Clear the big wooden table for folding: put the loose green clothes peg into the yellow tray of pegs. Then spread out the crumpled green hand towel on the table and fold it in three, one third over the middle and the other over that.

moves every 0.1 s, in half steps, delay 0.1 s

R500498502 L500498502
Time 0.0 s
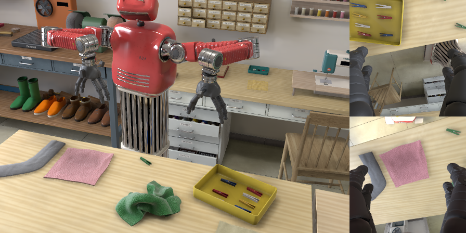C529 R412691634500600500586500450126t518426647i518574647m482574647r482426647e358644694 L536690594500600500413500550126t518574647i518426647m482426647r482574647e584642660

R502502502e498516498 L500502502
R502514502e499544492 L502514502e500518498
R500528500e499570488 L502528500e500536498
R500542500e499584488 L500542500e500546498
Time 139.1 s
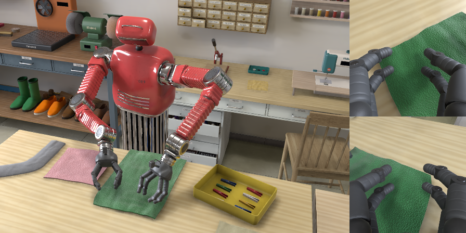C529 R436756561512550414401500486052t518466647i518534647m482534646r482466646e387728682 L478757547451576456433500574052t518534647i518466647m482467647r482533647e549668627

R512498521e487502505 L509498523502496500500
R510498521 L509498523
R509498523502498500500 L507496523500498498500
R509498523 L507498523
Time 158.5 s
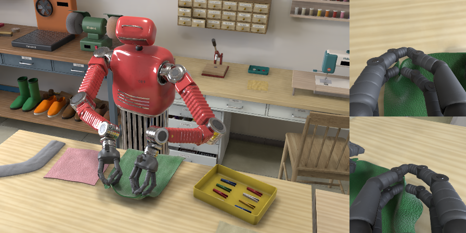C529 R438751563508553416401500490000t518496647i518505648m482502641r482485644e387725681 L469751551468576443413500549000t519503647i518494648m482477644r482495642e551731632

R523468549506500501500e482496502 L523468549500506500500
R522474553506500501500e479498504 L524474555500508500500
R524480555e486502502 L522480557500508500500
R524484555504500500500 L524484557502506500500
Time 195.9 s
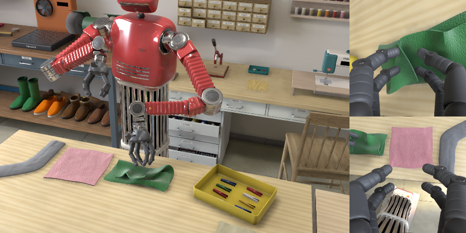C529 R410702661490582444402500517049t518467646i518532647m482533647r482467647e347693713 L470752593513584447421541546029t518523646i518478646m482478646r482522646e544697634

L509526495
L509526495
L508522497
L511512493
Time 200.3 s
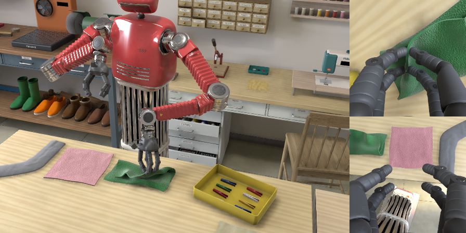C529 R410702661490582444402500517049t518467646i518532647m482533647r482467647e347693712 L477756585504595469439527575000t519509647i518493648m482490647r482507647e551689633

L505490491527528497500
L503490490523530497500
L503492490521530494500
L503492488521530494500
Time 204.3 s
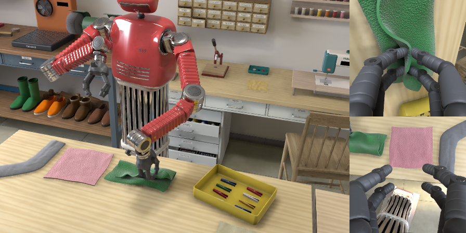C529 R410702661490582444402500517049t518467646i518532647m482533647r482467647e347693713 L479758584517592534541462583003t519510645i518492646m482490646r482509646e523687623

Lt500516501i500481501m500482501r500519500
Lt500505501i500491501m500492501r500509501
Li500498500m500498500r500502500
Li500501500m500501500r500499500
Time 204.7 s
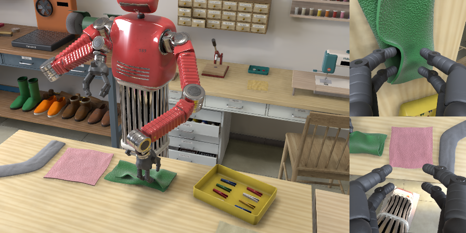C529 R410702661490582444402500517049t518467646i518532647m482533647r482467647e347693713 L479758584517592534541462583037t519526647i518474646m482473646r482527646e523687623

Lr500498500
L500498500498500502500
L502496496491498505500
L505496493483496508500
L508496485477494509500
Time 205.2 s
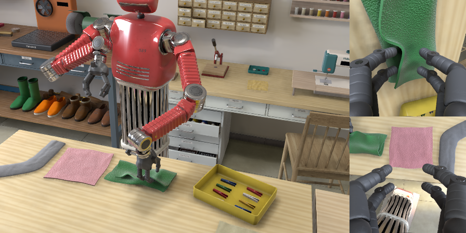C529 R410702661490582444402500517049t518467646i518532647m482533647r482467647e347693713 L479758583514594530541467585035t519526647i518475646m482474646r482525646e525687624

L509496477477494511500
L513494461479496510500
L516490447483496508500
L511478453487496507500
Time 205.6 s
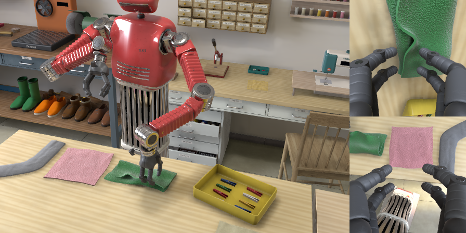C529 R410702661490582444402500517049t518467646i518532647m482533647r482467647e347693713 L481758575506599515539484590035t519526647i518475646m482474646r482525646e533686625

L506464466487496505500
L497450488490498503500
L487442509493498505500
L478454530495498509500
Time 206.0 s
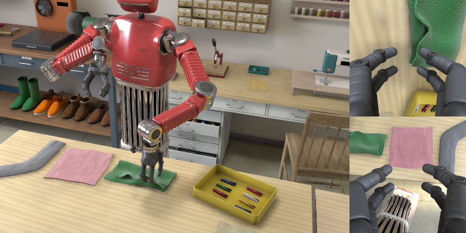C529 R410702661490582444402500517049t518467646i518532647m482533647r482467647e347693713 L481750569503600507538492592035t519526647i518475646m482474646r482525646e535683625

L473472545496496514500
L470484555498496516500e537498512
L468490555500496516500
L473494545500498514500
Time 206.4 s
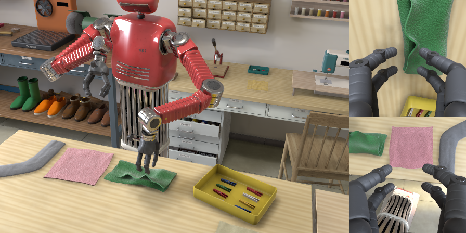C529 R410702661490582444402500517049t518467646i518532647m482533647r482467647e347693713 L475745579493600504536498593035t519526647i518475646m482474646r482525646e542682627

L480496534501498510500
L490496519
hold
L502498502
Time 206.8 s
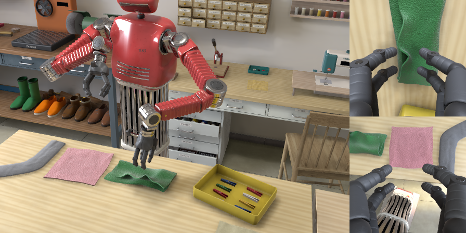C529 R410702661490582444402500517049t518467646i518532647m482533647r482467647e347693713 L471744585487599505534500594035t519526647i518475646m482474646r482525646e546683628

hold
L500498502
L488502503508502501500
L475506503518504502500
L466510502526506503500
L459514503530506501500
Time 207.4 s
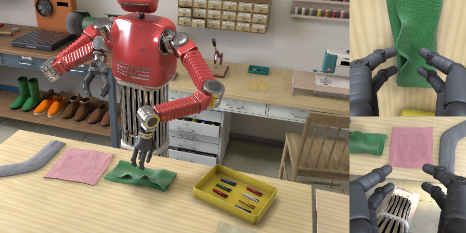C529 R410702661490582444402500517049t518467646i518532647m482533647r482467647e347693713 L467745585486598514536492593035t519526647i518475646m482474646r482525646e539685626

L455516505534506502500
L455516507534506502500
L455516505534508502500
L455516505532508502500
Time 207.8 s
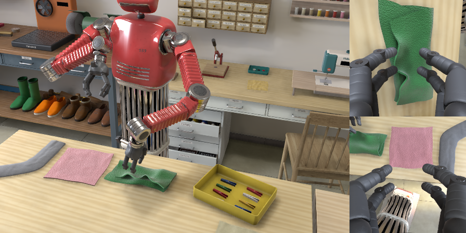C529 R410702661490582444402500517049t518467646i518532647m482533647r482467647e347693712 L458749587486591539541469586035t519526647i518475646m482474646r482525646e519688623

L463524508526504501500
L475530509518502500500
L489530509510502501500
L499526508
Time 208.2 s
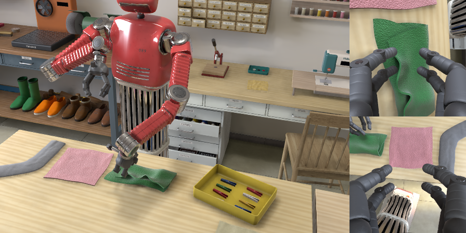C529 R410702661490582444402500517049t518467646i518532647m482533647r482467647e347693713 L451754589487583555544455578035t519526647i518475646m482474646r482525646e504688623

L505524511
L504518515
L506510519
L508504521
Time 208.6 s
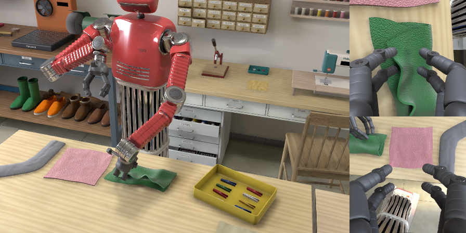C529 R410702661490582444402500517049t518467646i518532647m482533647r482467647e347693713 L451760591487582556545455577035t519526647i518475646m482474646r482525646e502691625

L506498515
hold
hold
hold
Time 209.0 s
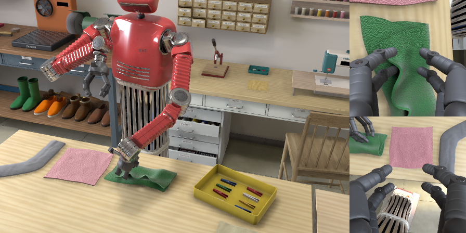C529 R410702661490582444402500517049t518467646i518532647m482533647r482467647e347693713 L452760594487582556545455577035t519526647i518475646m482474646r482525646e507693625

Lt500496499i500503500m500503500r500497500
Lt500494499i500504500m500504500r500496500
Lt500495500i500504500m500504500r500496500
Lt500496500i500504500m500504500r500496500
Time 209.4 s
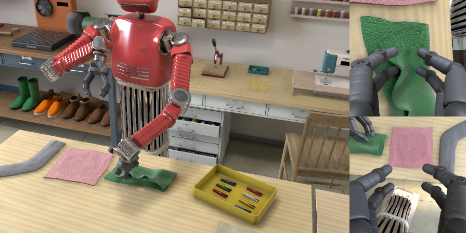C529 R410702661490582444402500517049t518467646i518532647m482533647r482467647e347693713 L452760594487582556545455577028t519521646i518477646m482477646r482522646e507693625

Lt500496500i500504500m500504500r500496500
Lt500495500i500504500m500504500r500496500
Lt500496500i500504500m500504500r500496500
Lt500496500i500504500m500504500r500496500
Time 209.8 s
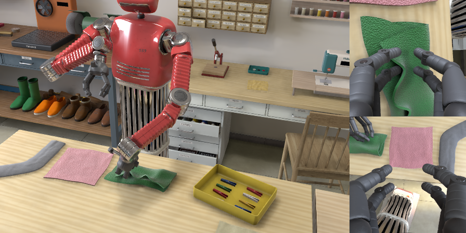C529 R410702661490582444402500517049t518467646i518532647m482533647r482467647e347693713 L452760594487582556545455577017t519515646i518483646m482482646r482517646e507693625

Lt500496500i500504500m500504500r500496500
Lt500496500i500504500m500504500r500496500
Lt500496500i500504500m500504500r500496500
Lt500496500i500504500m500504500r500496500
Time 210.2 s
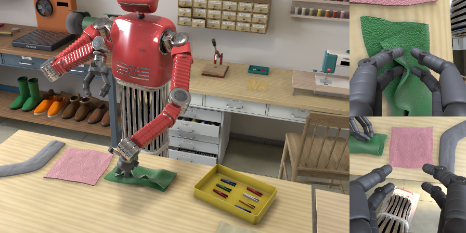C529 R410702661490582444402500517049t518467646i518532647m482533647r482467647e347693713 L452760594487582556545455577008t519511646i518487646m482486646r482513646e507693625

Lt500496500i500504500m500504500r500496500
Lt500496500i500504500m500504500r500496500
Lt500496500i500504500m500505500r500495500
Lt500496500i500505500m500505500r500495500
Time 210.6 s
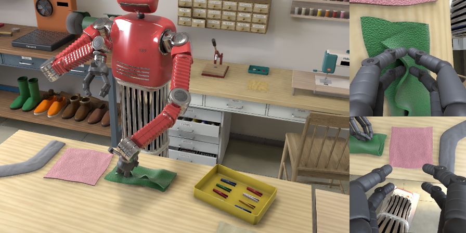C529 R410702661490582444402500517049t518467646i518532647m482533647r482467647e347693713 L452760594487582556545455577000t519506646i518491646m482489647r482510647e507693625

Lt500495500i500505500m500507499r500494500
Lt500495500i500506500m500508499r500493500
Li500507499m500506498r500492499
Lt500496498i500506497m500507497r500494497
Lt500488494i500517492m500519492r500483492
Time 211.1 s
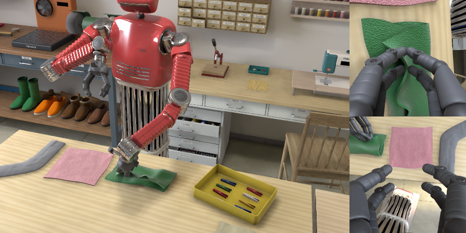C529 R410702661490582444402500517049t518467646i518532647m482533647r482467647e347693713 L452760594487582556545455577000t519504648i518492649m482488649r482507649e507693625

Lt500479488i500530482m500533482r500470482
Lt500470481i500541471m500544470r500458470
Lt500470479i500543468m500545467r500457467
hold
Lr500457468
Lm500545468
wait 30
L494486497498500500500
L487478494496498502500
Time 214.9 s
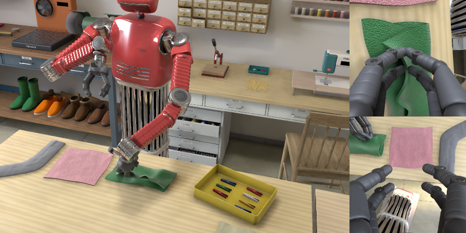C529 R410702661490582444402500517049t518467646i518532647m482533647r482467647e347693713 L451760593487582555544455577000t519501647i518493648m482490648r482507648e507692625

L477476491495496506500
L473482489495496507500
L471494491497496510500
L473508493497494512500
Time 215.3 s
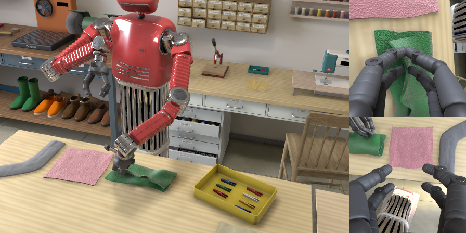C529 R410702661490582444402500517049t518467646i518532647m482533647r482467647e347693713 L446756591482583552544459580000t519501647i518493648m482490648r482507648e506691625

L481516494499494512500
L491520495499494508500
L496514498
hold
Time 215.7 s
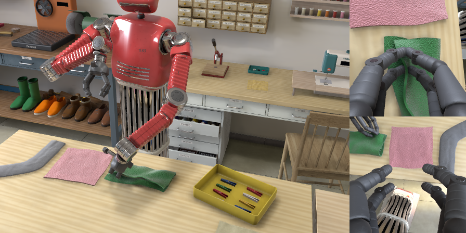C529 R410702661490582444402500517049t518467646i518532647m482533647r482467647e347693713 L442760590475582551543463582000t519501647i518493648m482490648r482507648e503693625

L500496500498500502500
hold
hold
L500498502
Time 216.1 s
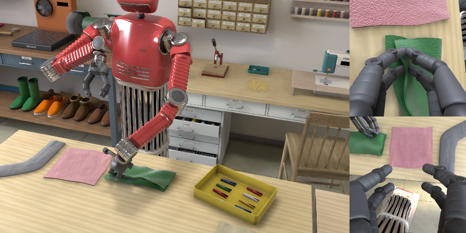C529 R410702661490582444402500517049t518467646i518532647m482533647r482467647e347693713 L442760590474582550544464582000t519501647i518493648m482490648r482507648e504693626

hold
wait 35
Lt499474482i500540471m500542470r500460471
Lt499491492i500522486m500524485r500478486
Lt500515499i500493497m500495496r500508497
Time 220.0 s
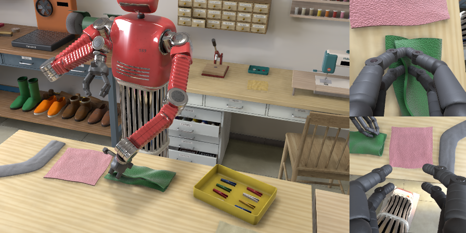C529 R410702661490582444402500517049t518467646i518532647m482533647r482467647e347693713 L442760590474582550544464582000t518503647i518493647m482490648r482507648e504693626

Lt500527500i500477499m500480498r500523499
Li500472501m500478500r500526500
Lt500515501i500481501r500519501
Lt500505500i500493500m500494500r500507500
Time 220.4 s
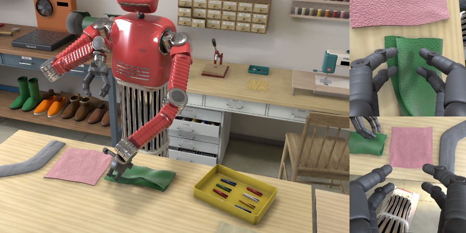C529 R410702661490582444402500517049t518467646i518532647m482533647r482467647e347693713 L442761590474582550544464582040t518528647i518472646m482472646r482528646e504693626

Lm500499500r500501500
Lr500499500
hold
L500496498
L499492494494498501500
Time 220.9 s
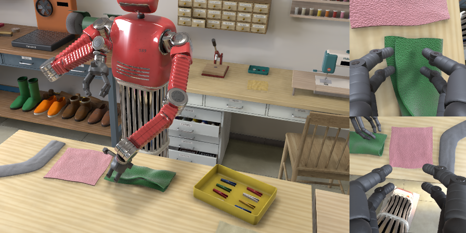C529 R410702661490582444402500517049t518467646i518532647m482533647r482467647e347693713 L442761590474582550544464582046t518531647i518469646m482469646r482531646e504693626

L495486489490496501500e521490494
L497480488490494501500e527490495
L499468490488494501500e535492496
L505452494486494498500e547488495
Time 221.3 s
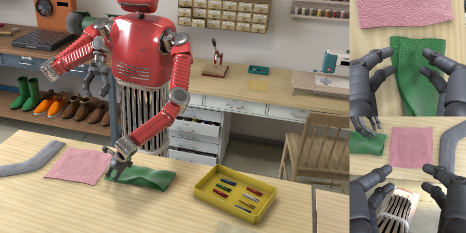C529 R410702661490582444402500517049t518467646i518532647m482533647r482467647e347693713 L441758587472585544541470586046t518531647i518469646m482469646r482531646e509691624

L516434500486494496500
L540424507485490492500
L563428513485484486500
L580438519486482484500
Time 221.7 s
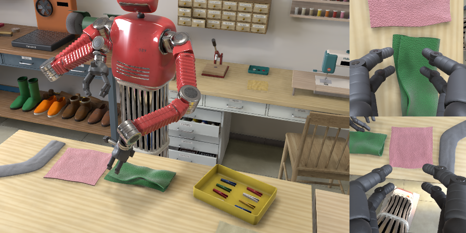C529 R410702661490582444402500517049t518467646i518532647m482533647r482467647e347693713 L445746586473590533536477591046t518531647i518469646m482469646r482531646e520688624

L588448524488482484500
L590452524490482485500
L590452522490482485500
L588454522490482485500
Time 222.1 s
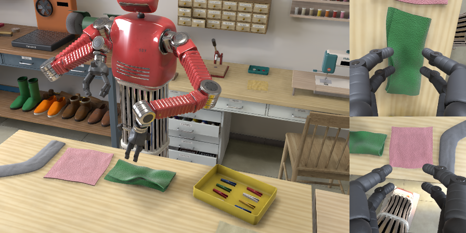C529 R410702661490582444402500517049t518467646i518532647m482533647r482467647e347693713 L464735590480596520520484597046t518531647i518469646m482469646r482531646e542682626

L590452524490480483500
L590454524488482483500
L586454522488482484500
L580458519490482485500
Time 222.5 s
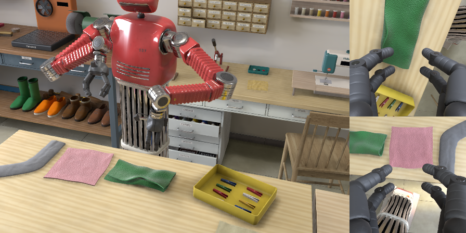C529 R410702661490582444402500517049t518467646i518532647m482533647r482467647e347693713 L486724595491599507503493600046t518531647i518469646m482469646r482531646e562672634

L571462516491486487500
L555470514495490489500
L535480510497492494500
L516490504
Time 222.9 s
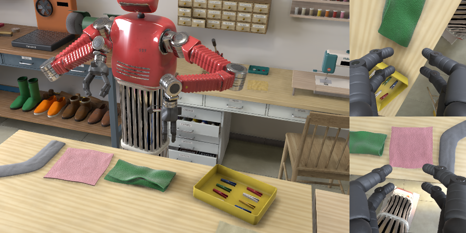C529 R410702661490582444402500517049t518467646i518532647m482533647r482467647e347693713 L498718597498600501493499600046t518531647i518469646m482469646r482531646e569667639

hold
hold
hold
hold
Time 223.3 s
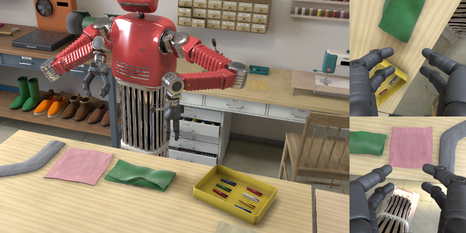C529 R410702661490582444402500517049t518467646i518532647m482533647r482467647e347693713 L500717597499600500491500600046t518531647i518469646m482469646r482531646e571666640

hold
hold
hold
hold
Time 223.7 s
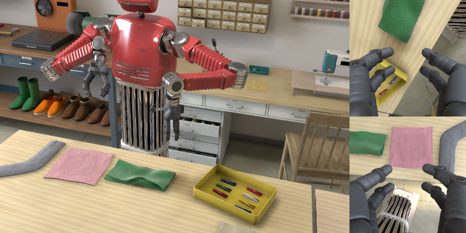C529 R410702661490582444402500517049t518467646i518532647m482533647r482467647e347693713 L500717597499600500491500600046t518531647i518469646m482469646r482531646e570666640

hold
hold
hold
hold
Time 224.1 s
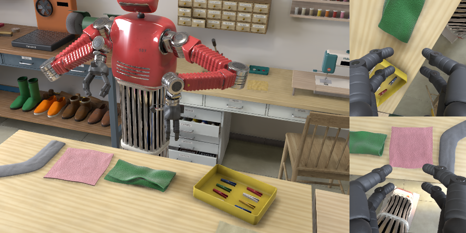C529 R410702661490582444402500517049t518467646i518532647m482533647r482467647e347693713 L500717597499600500491500600046t518531647i518469646m482469646r482531646e570666640

done
